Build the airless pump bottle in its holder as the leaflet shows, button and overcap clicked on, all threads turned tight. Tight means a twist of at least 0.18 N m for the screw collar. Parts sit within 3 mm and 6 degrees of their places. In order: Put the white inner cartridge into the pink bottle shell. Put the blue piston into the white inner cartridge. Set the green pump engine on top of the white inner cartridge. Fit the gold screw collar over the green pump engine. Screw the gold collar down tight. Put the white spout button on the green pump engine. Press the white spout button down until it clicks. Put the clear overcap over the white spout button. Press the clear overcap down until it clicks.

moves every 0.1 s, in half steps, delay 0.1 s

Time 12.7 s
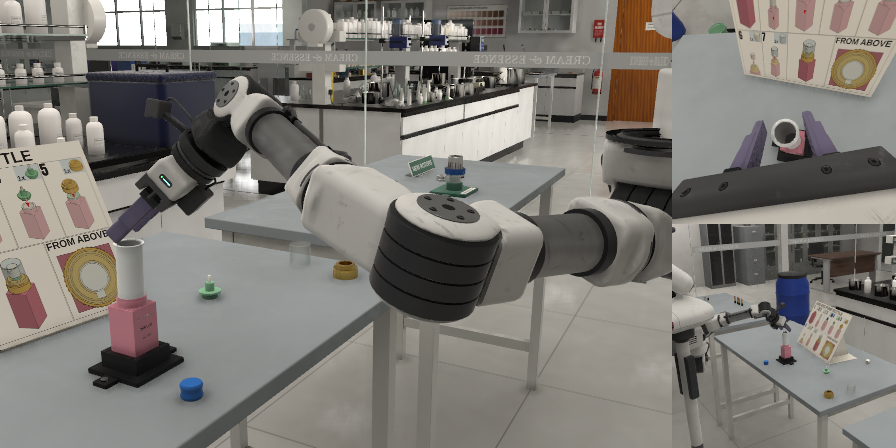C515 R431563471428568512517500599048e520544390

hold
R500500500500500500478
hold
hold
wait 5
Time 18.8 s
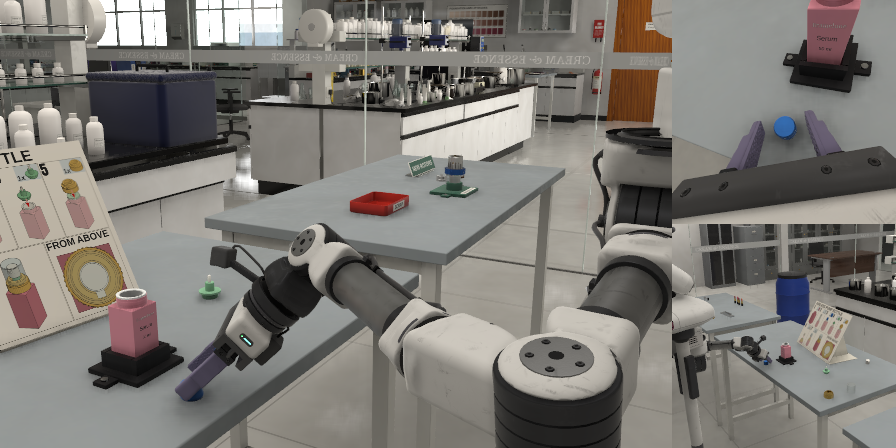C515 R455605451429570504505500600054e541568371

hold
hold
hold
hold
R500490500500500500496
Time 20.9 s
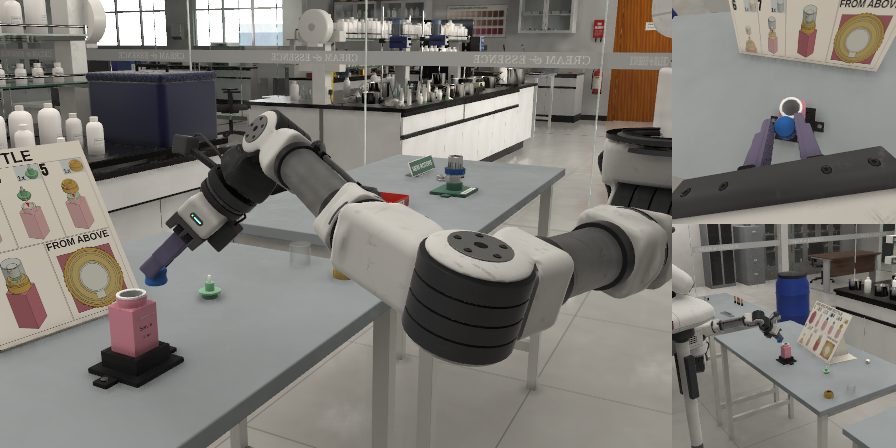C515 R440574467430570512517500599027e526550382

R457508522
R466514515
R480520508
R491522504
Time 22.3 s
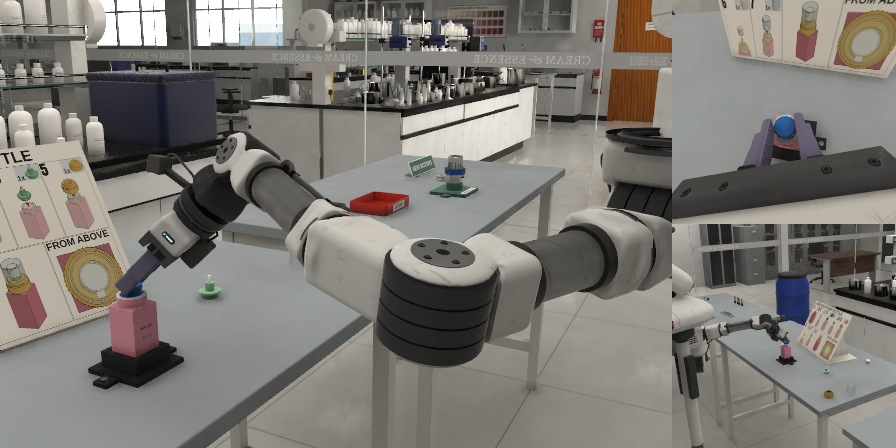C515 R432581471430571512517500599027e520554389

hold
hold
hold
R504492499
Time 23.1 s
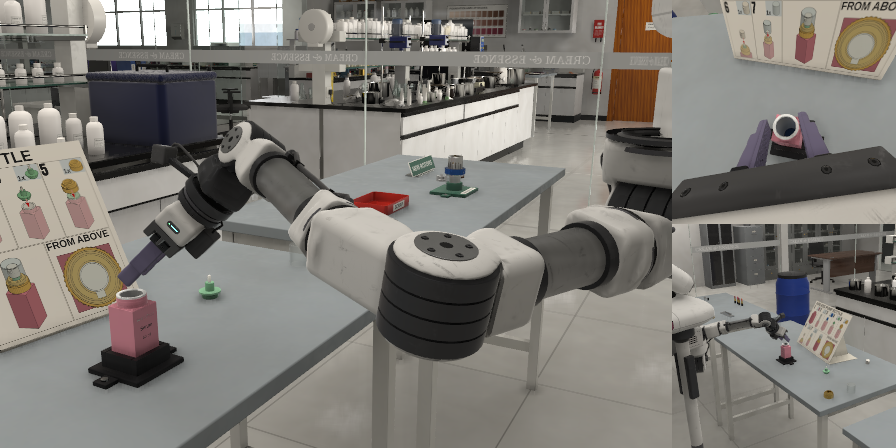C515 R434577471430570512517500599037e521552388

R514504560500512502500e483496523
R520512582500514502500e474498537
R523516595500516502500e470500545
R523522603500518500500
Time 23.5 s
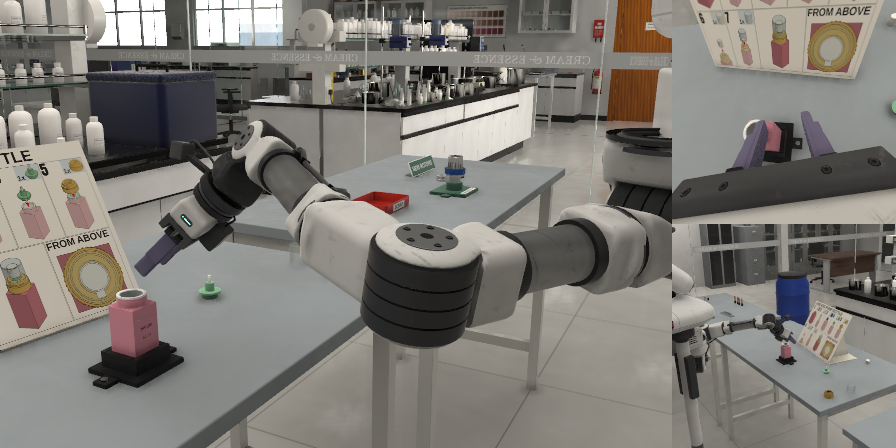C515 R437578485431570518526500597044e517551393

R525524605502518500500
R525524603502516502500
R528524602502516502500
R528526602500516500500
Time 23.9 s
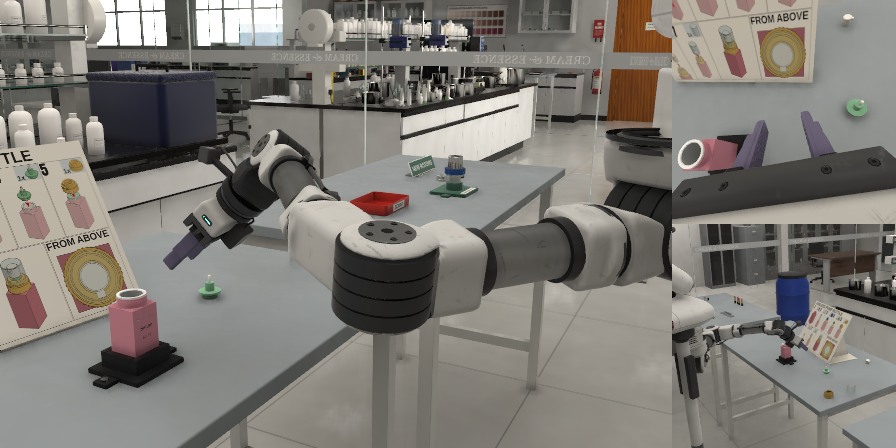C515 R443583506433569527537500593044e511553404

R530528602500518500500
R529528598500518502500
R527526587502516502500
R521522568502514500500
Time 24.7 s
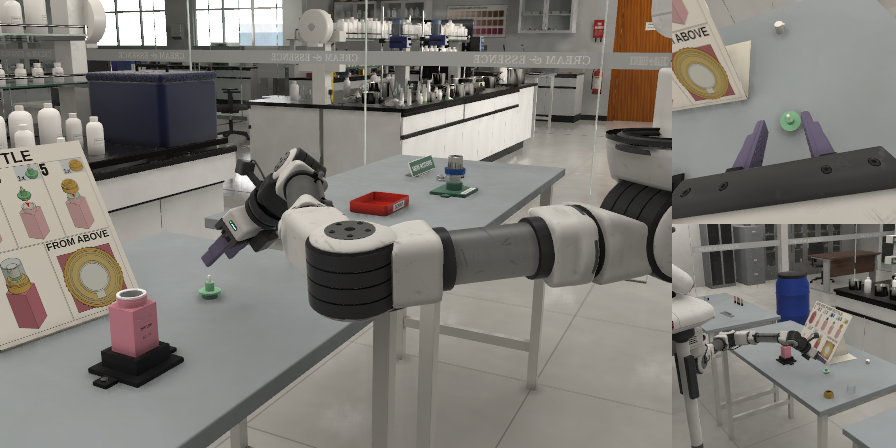C515 R451592535439568540554500584044e504558424

R500500500
hold
R495508503
R485522511
R480538518
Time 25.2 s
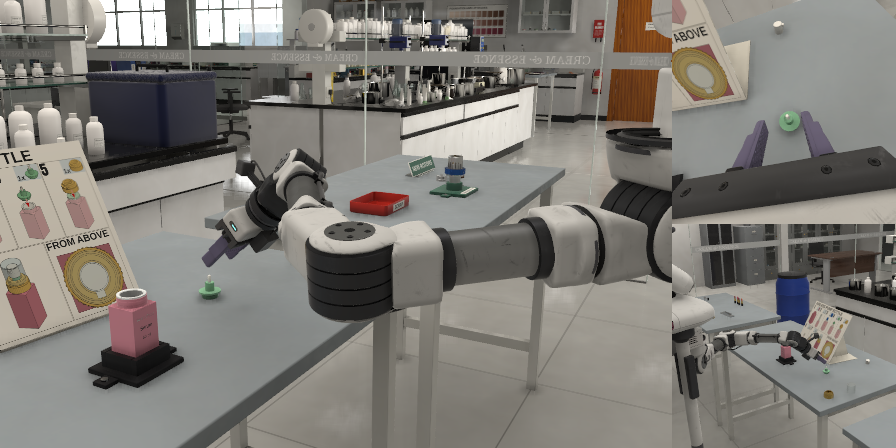C515 R451592535439568540555500584044e504559424

R477548520
R481548514e499516516
R486540509e500514510
R493524503
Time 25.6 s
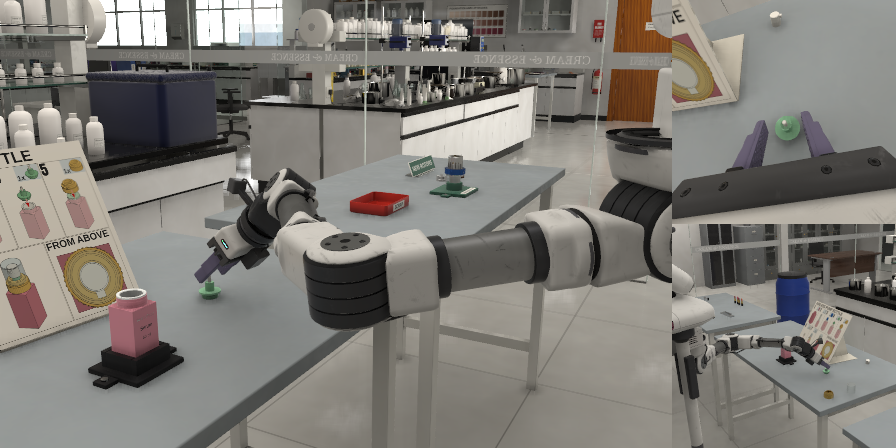C515 R447601539439569540555500584044e503563428

R498512502
hold
R500500500
hold
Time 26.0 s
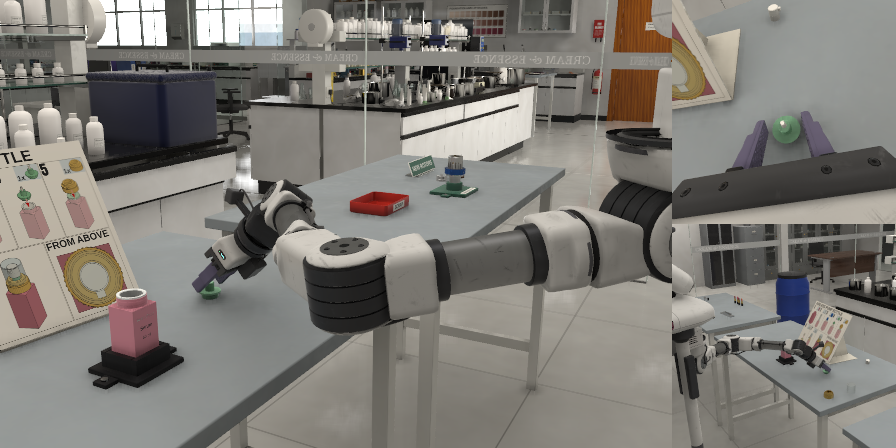C515 R446605540439568540555500584044e504564429

R500500498500500500467
hold
hold
hold
hold
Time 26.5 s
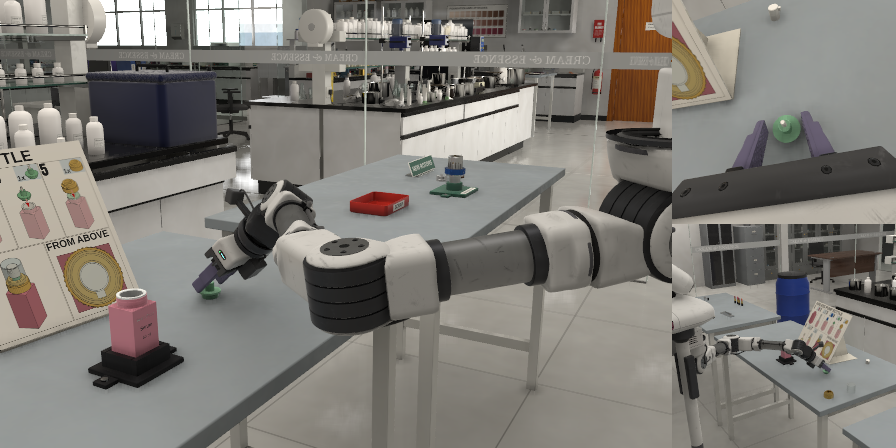C515 R446605539439568540555500584037e504564429

hold
hold
hold
R500494500500498500495
R500482500500498500504
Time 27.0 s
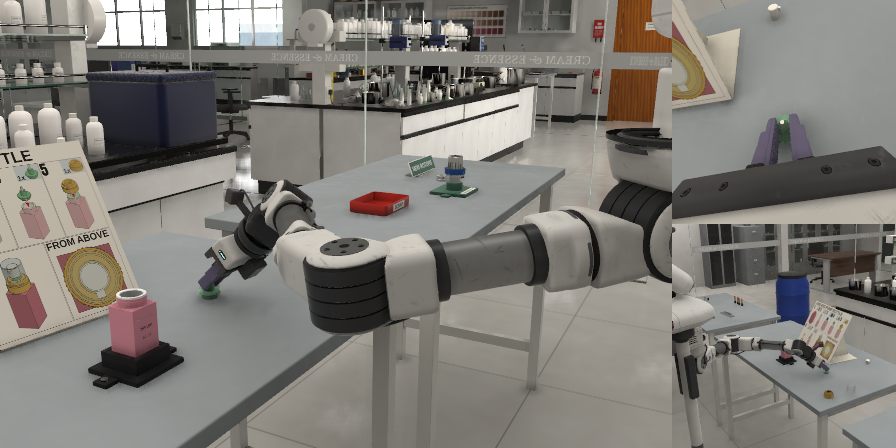C515 R446605539439568540555500584015e504564429

R498472489500496500500
R496468471500492500500
R493464447502486500500
R490458430502482500500
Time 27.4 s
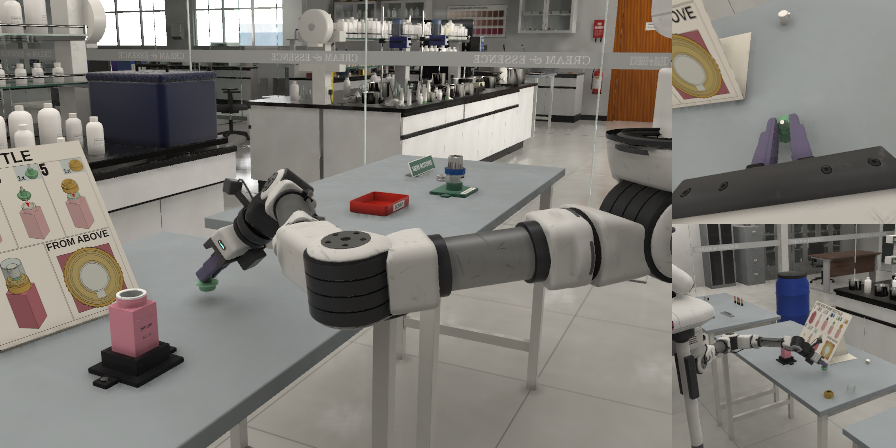C515 R445599535437568537551500586015e504562427

R487454416500480502500
R489454408500480502500
R489452406500480500500
R489452406500482500500
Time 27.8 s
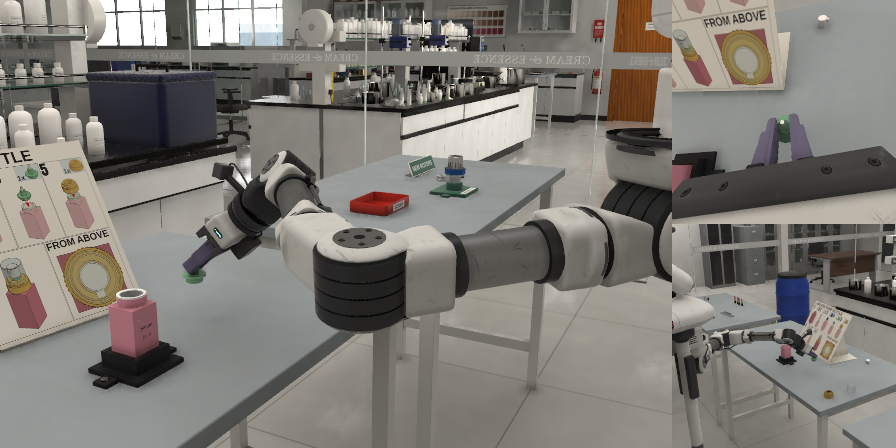C515 R443590518432567528538500592015e506558416

R491452406500482500500e522468441
R491452406498484498500
R492452412498486498500
R494460423498486498500
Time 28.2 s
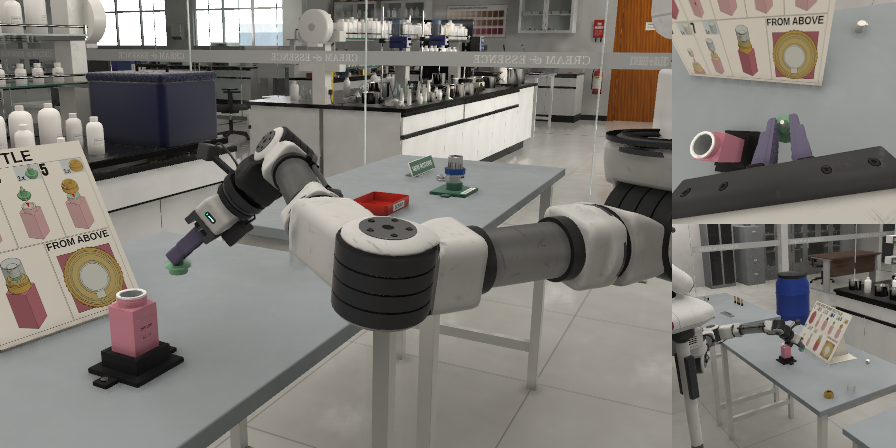C515 R441579498429568520527500596015e511552404

R496470440500488500500
R497480456500490500500
R499488475
hold
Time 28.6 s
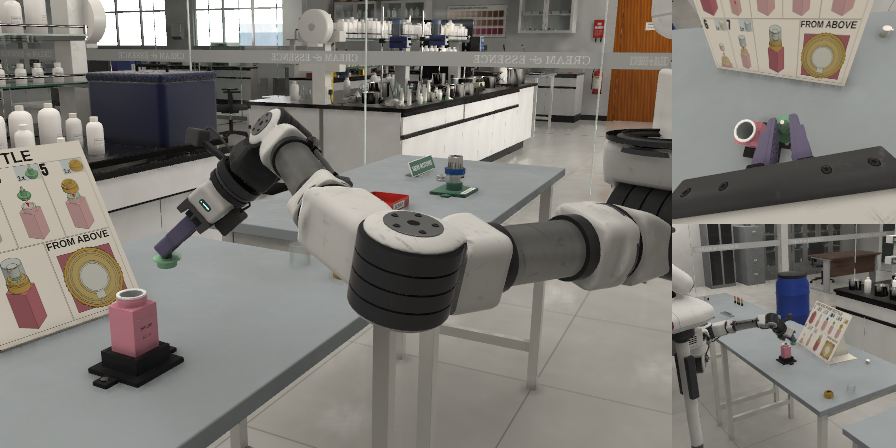C515 R440573487428568514519500598015e515549397

hold
hold
R498500500
R498500498
R493500484
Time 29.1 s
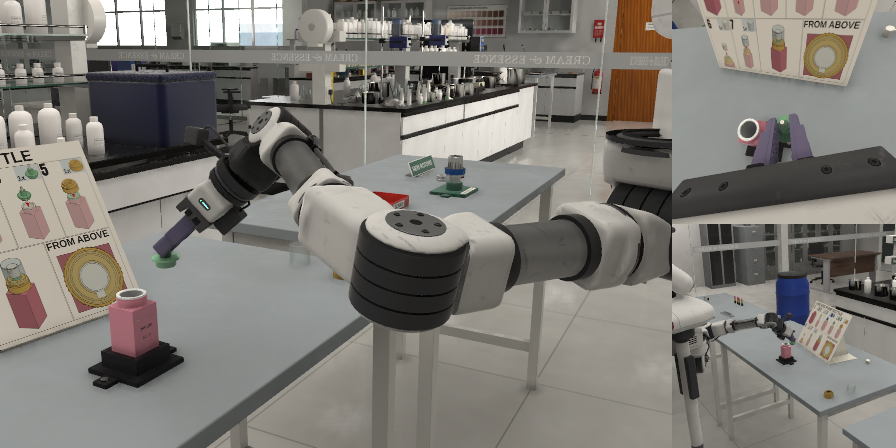C515 R440573486428568514519500598015e515549396

R484500470
R476500458
R475502452
R474506450
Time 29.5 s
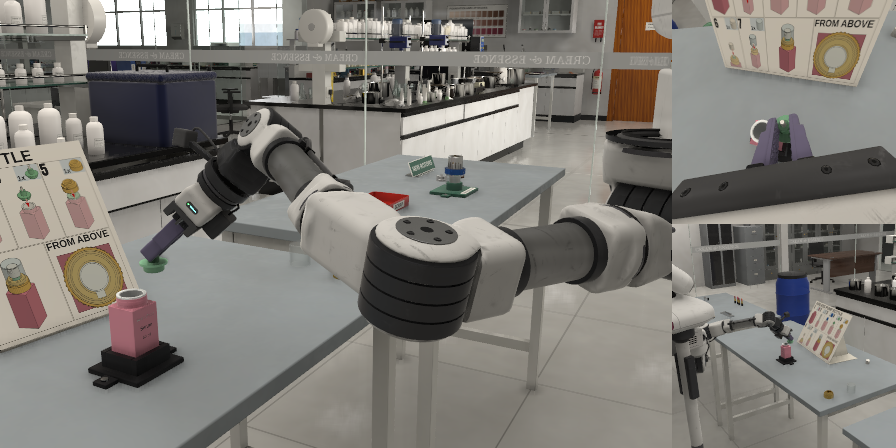C515 R437573480428568514519500598015e517550393

R475508452
R481514465
R490518480
R495520493
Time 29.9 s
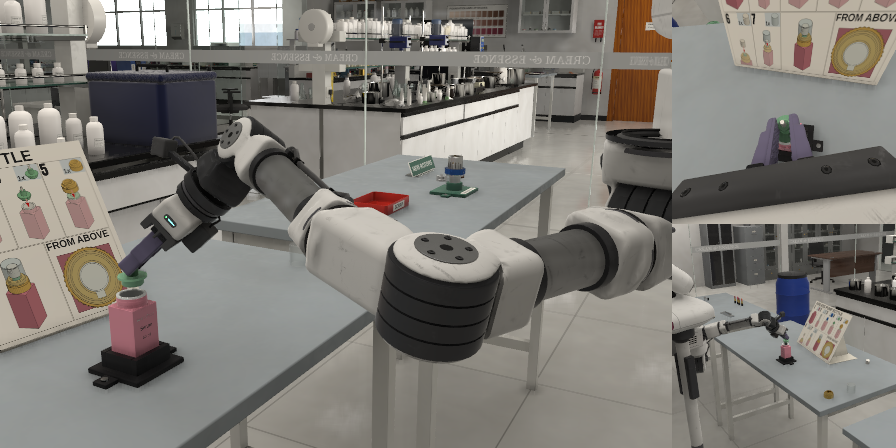C515 R432576471428568514519500598015e521552388

R498520498
R500518500
R500516500
R500510500
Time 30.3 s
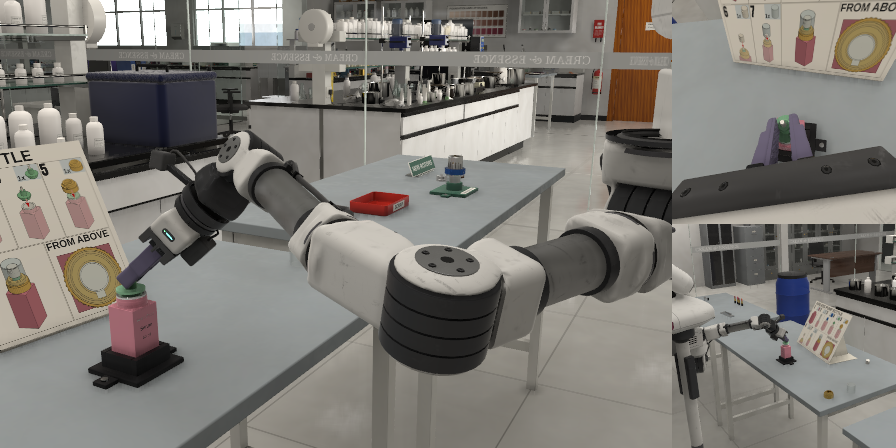C515 R432580471428568514519500598015e521555388

hold
hold
R500500500500500500510
hold
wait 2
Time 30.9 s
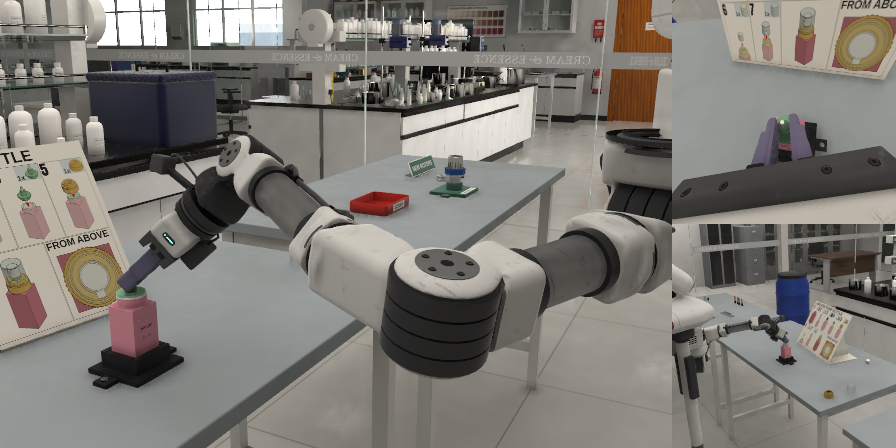C515 R432580471428568514519500598020e521555388

hold
hold
R504490499
R513474499e503476495
R517462495500500500540e504474493
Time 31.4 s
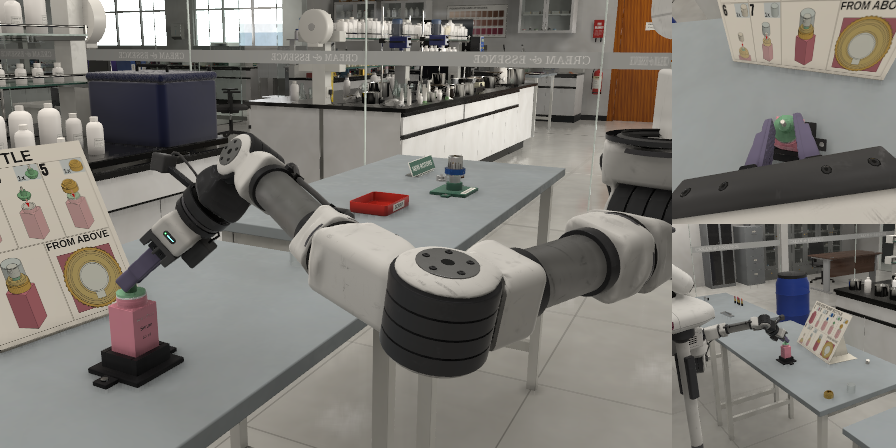C515 R432579471428568514519500598025e521555387

R519460496500500500540e505474495
R518470500500494498540e497480505
R515484505499484494540e486478519
R520496521500472490537e468476544
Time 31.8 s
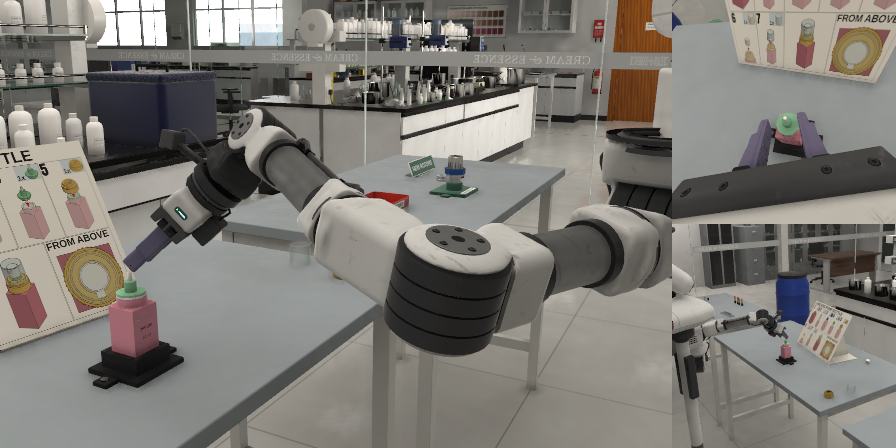C515 R436572470428569512516500599042e522550386

R529506539499458484500e452470572
R542514562503444478500e440468602
R556522583505434475500e436470628
R565524597507430475500e446454642
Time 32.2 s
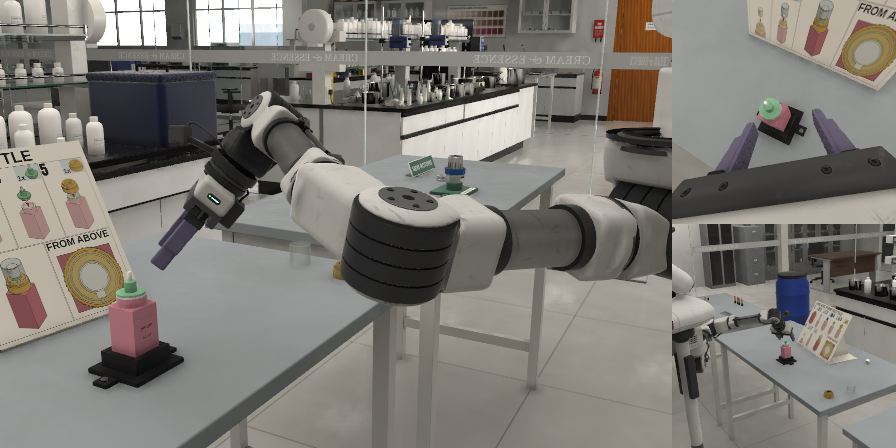C515 R443574479438578490483499599072e513545400

R570526603509430475500e464430644
R570524605513430478500e481422639
R572524605516430481500e495430632
R572524607518430483500e499462622
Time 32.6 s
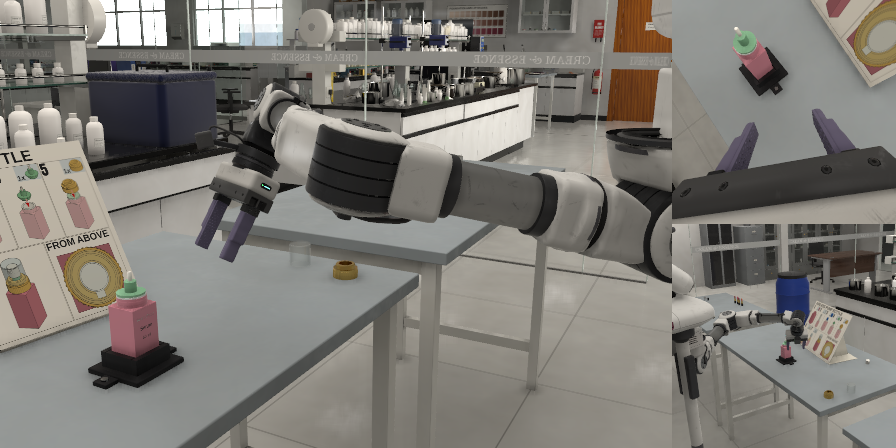C515 R457579500462588470437500578072e505532429

R571524609520430484500e503486611
R571524609521430486500e503506601
R569524608522430490500e502526588
R569524610522430494500e504534578
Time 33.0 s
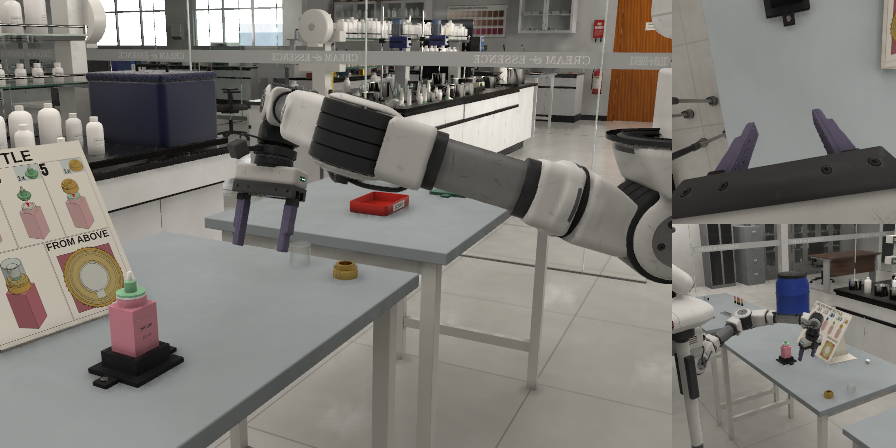C515 R470583520485594468410500543072e505528452

R569524610521430496500e508532571
R566524612523428499500e511524566
R566524612522426501500e514520560
R565524608520426504500
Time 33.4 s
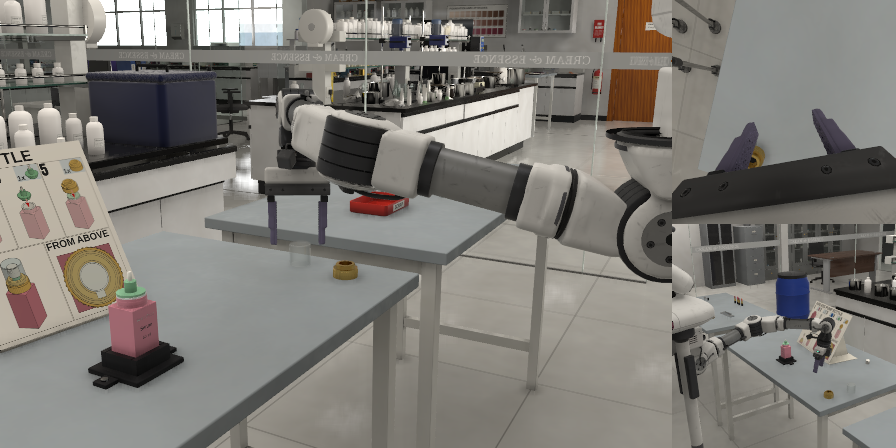C515 R486589546502598481401500487072e507534468

R562522603519426506500
R553522591517432508500
R540520572515440507500e512506529
R527518548511454506500
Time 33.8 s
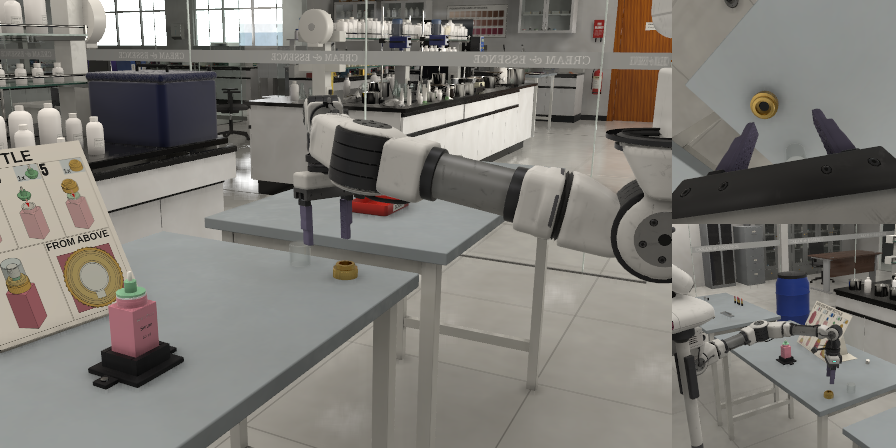C515 R497594566503600495420499440072e510538480

R515514528507468506500
R506510511505482505500
hold
hold
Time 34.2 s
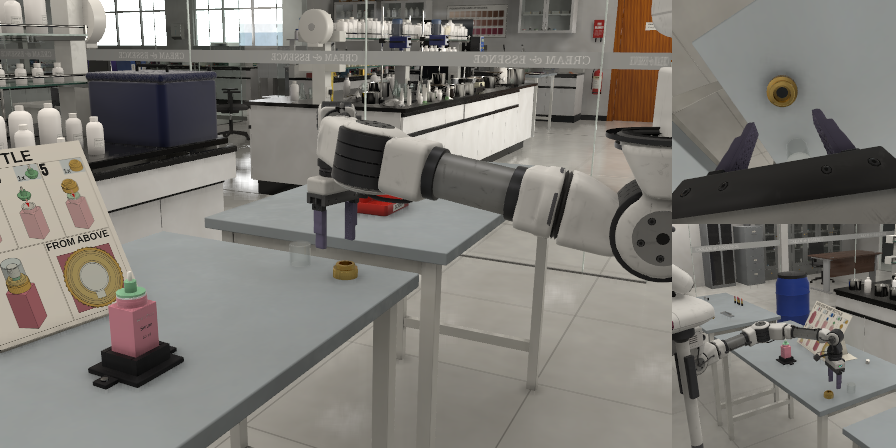C515 R500596572500600500434500425072e511538482

hold
hold
R508514491
R516530481
R519544475
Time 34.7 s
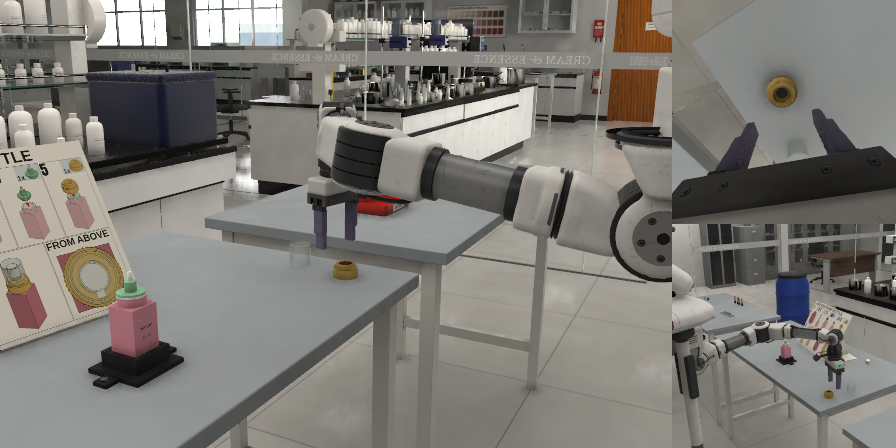C515 R500596571500600500433500425072e511538481

R517550477e488516479
R511546486
R506536493
R502520498
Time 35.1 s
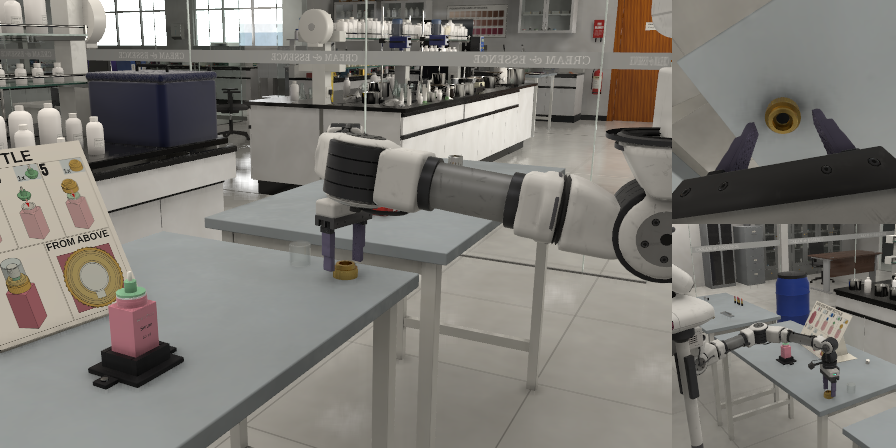C515 R504607567500600500433500425072e508542477

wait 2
R500500500500500500488
R500500500
R502500500
hold
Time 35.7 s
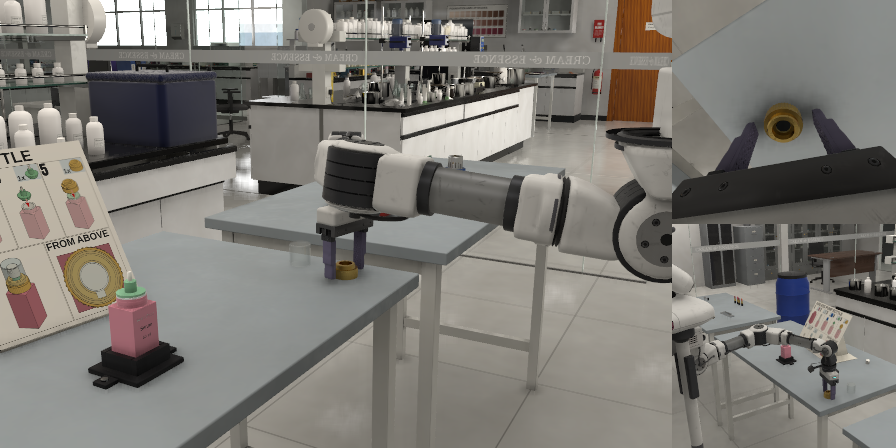C515 R505609566500600500433500425072e508543476

hold
hold
R500500500500500500481
hold
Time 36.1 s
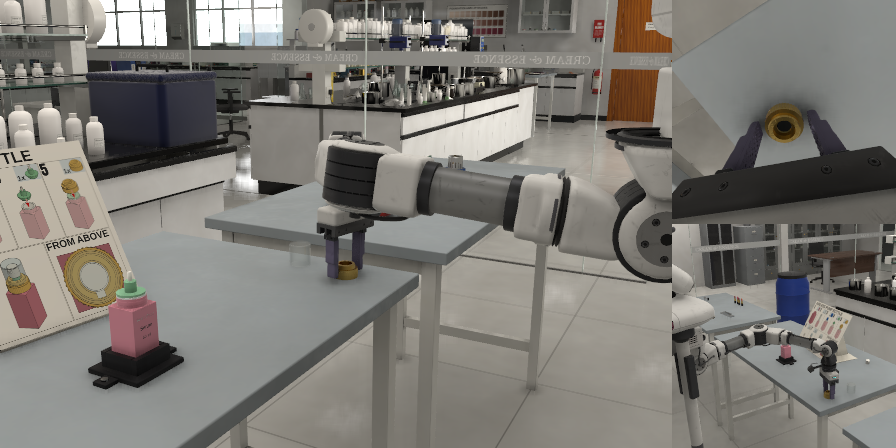C515 R505609567500600500433500425053e508543476

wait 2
R500498500500500500494
R500488498500498500500
R499476496500496500500
R497466483500490500500
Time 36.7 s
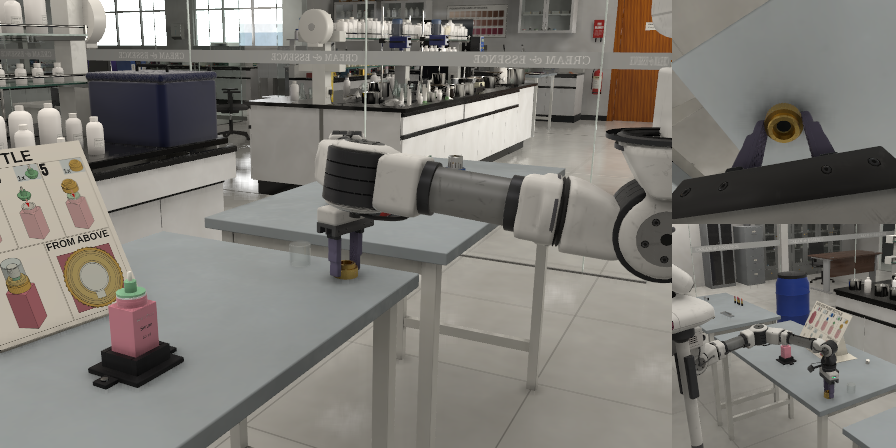C515 R505608566500600500434500425045e508543476

R492458468498484498500
R487450444498476498500e488464449
R483442427500470500500e487456428
R480446418500468500500e488458422
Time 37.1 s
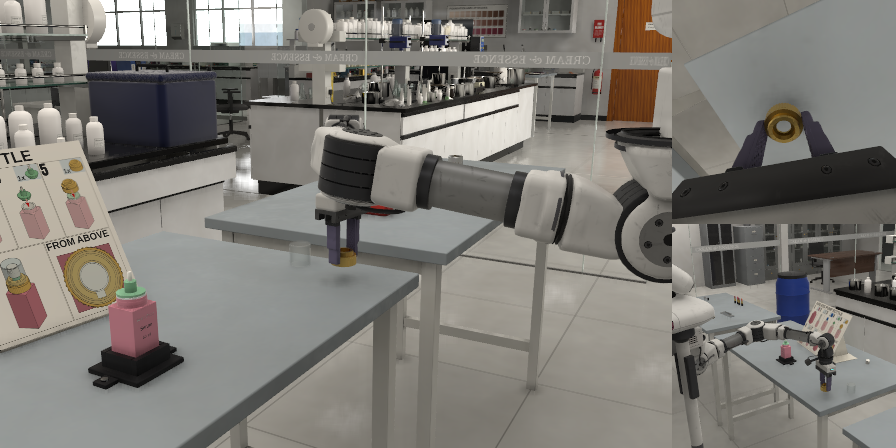C515 R504600560500600500442500418045e506538470

R479456424500472500500
R483468443500480500500
R490480461498490500500
R496490481498496500500
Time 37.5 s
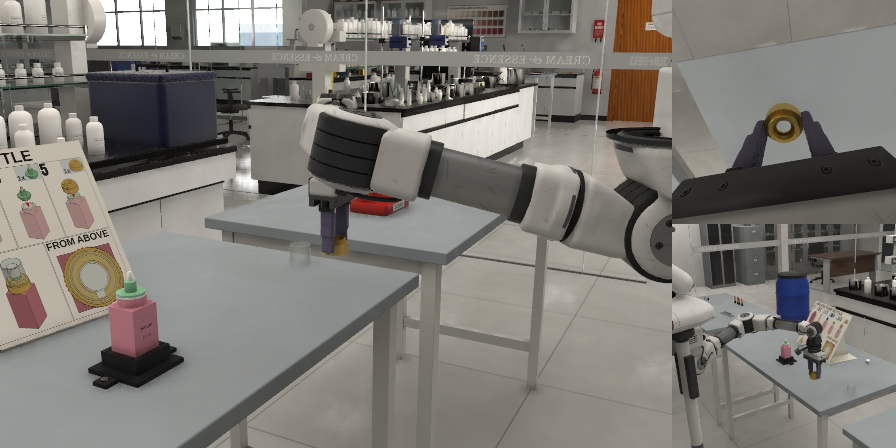C515 R500590545500600501460500409045e505532455

hold
hold
R500500502
hold
B503496503
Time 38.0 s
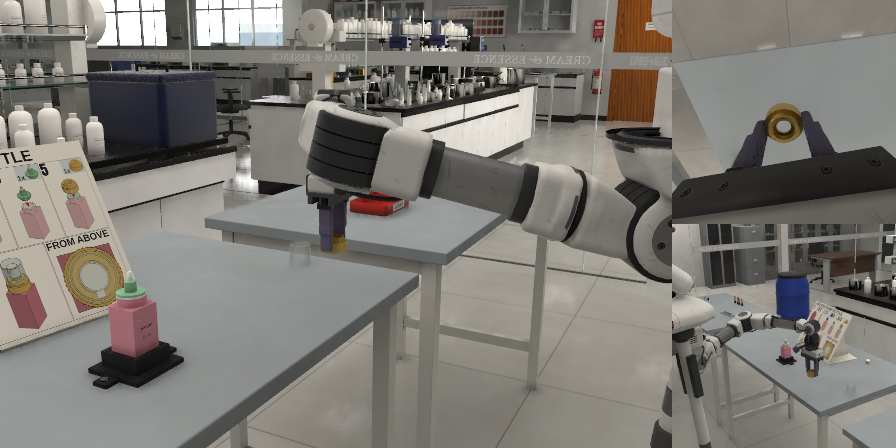C515 R499589543500600500461500408045e504531453

B509490508
B517483513
B524476518
B529471523
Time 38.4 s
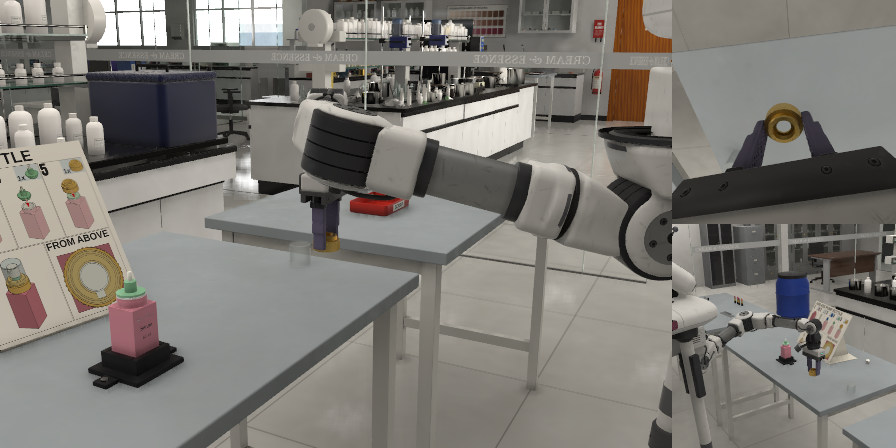C515 R495589544500600500463500407045e502531454

B534466527
B537463530
B540460532
B541459532
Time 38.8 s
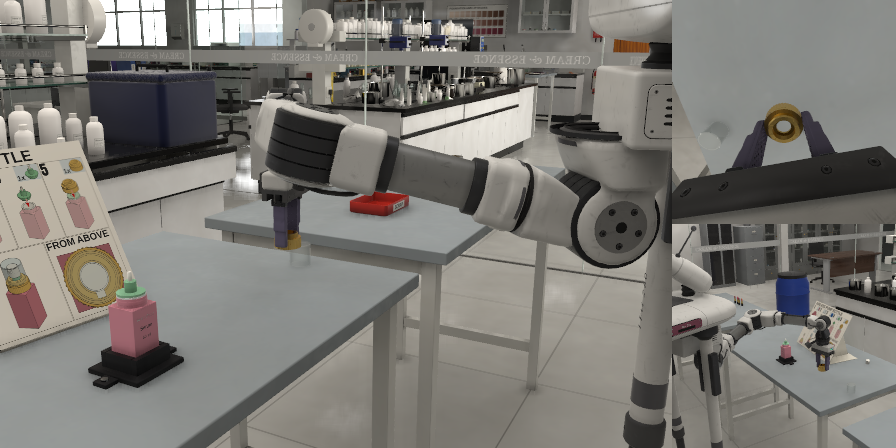C515 R476589548500600500470500405045e490531459

B541459532
B539461531
B536465529
B531469525
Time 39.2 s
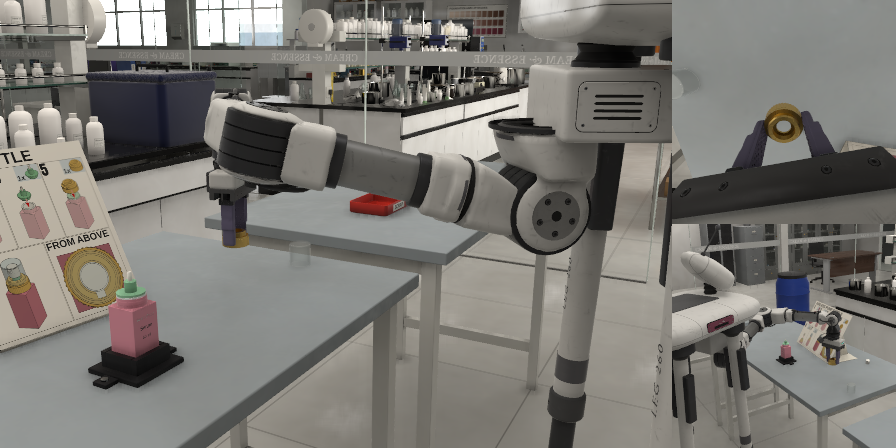C515 R453589552500600500479500402045e475531464

B526473521
B520479516
B514486511
B507493506
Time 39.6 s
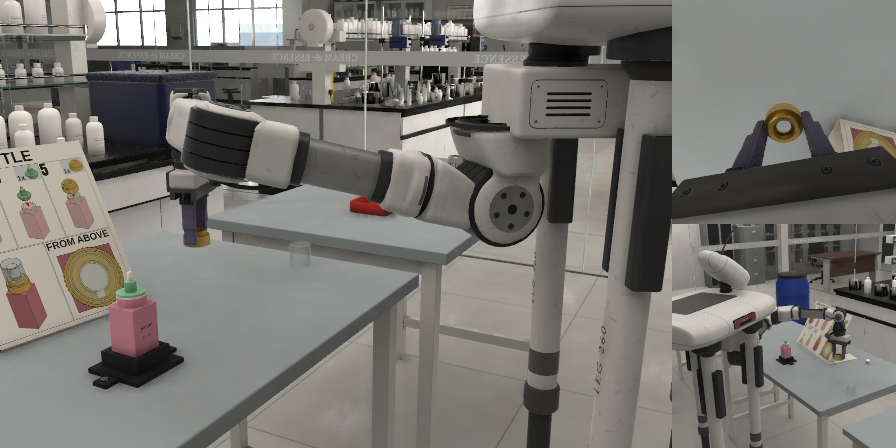C515 R437589553500600500485500401045e465531467

hold
hold
hold
R500500500
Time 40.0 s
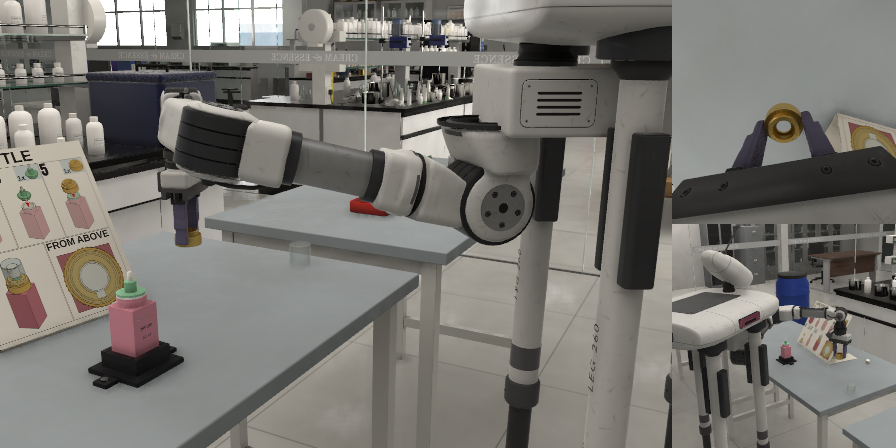C515 R435589552500600500486500401045e463531467

hold
hold
R500492482500494500500
R496484460500488500500
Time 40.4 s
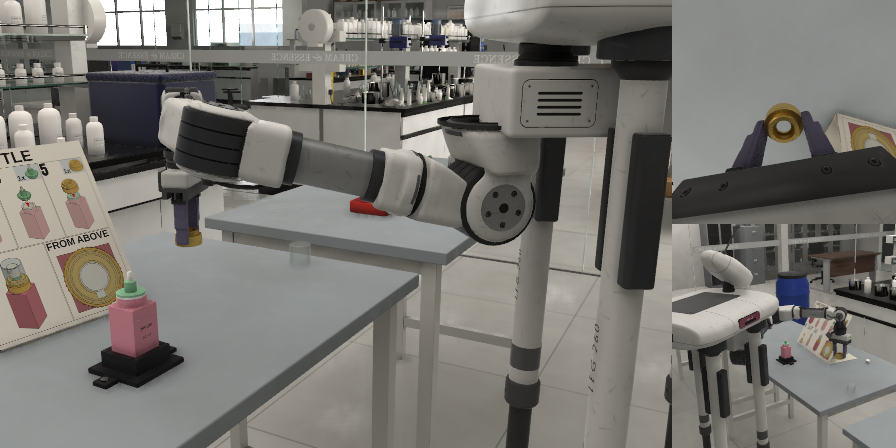C515 R435589552500600500487500401045e463531467

R493470435500476500500
R493462417500462500500e525472432
R490454400500446500500e535464420
R488450389500434500500e544460415
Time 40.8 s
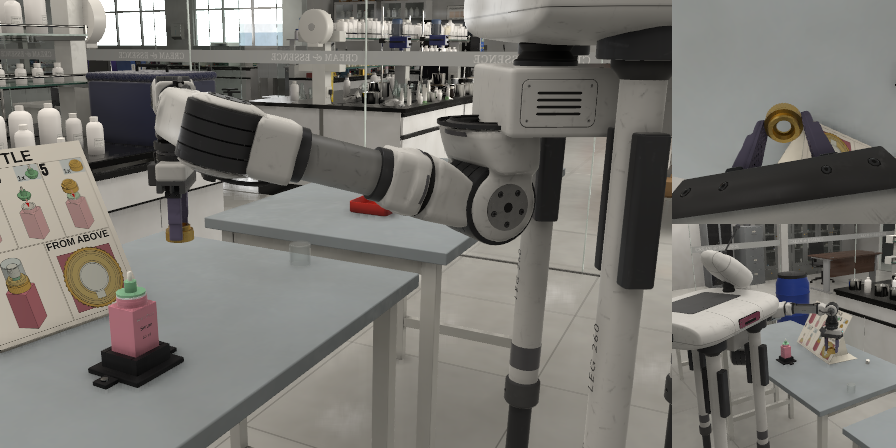C515 R433582538500600500508500400045e466528457

R490450383500426498500e551464415
R490454383500422498500e554466419
R490458381500422500500e549490420
R492462380500422500500e551500423
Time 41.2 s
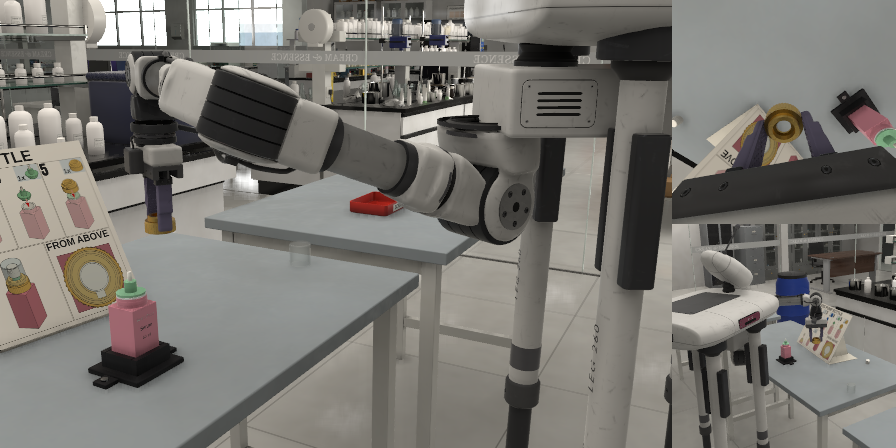C515 R431572514500600500558500419045e476520439

R493466378500422500500e558494426
R493470376500424500500e565482434
R495478376500426500500e566480440
R497486379500428500500e564486446
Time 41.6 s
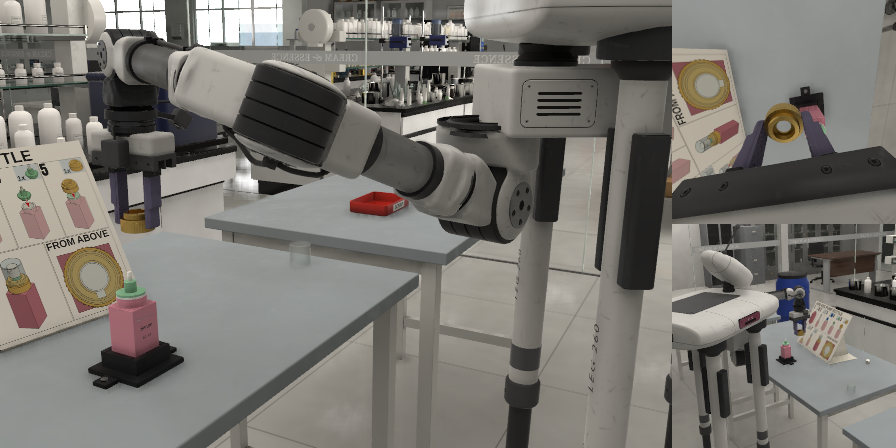C515 R430565488500600500592500461045e488518424

R498500393500436500500e556490457
R498512414500446500500e543496468
R497520446500462500500e527500479
R498524471500476500500
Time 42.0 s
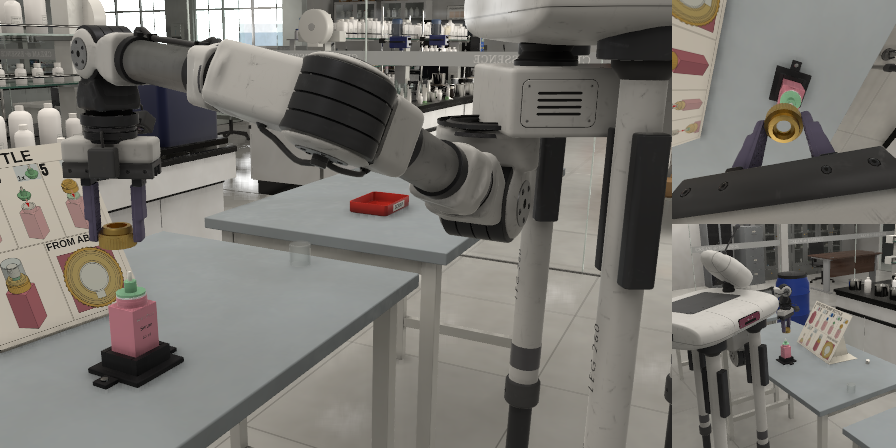C515 R430566468500600500600500504045e500516414

R500516492500488500500
R500508498
hold
R500500500
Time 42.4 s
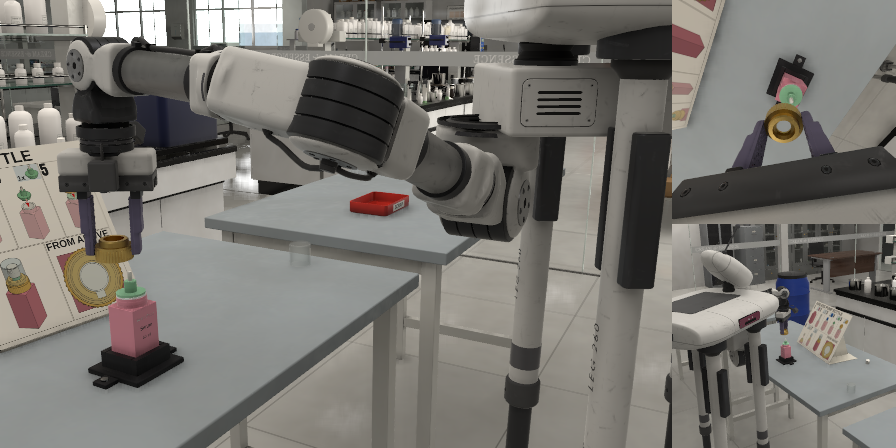C515 R430569466500600500599500512045e502517412

R502500502
R510504512
R518510522
R516522520
R512532513
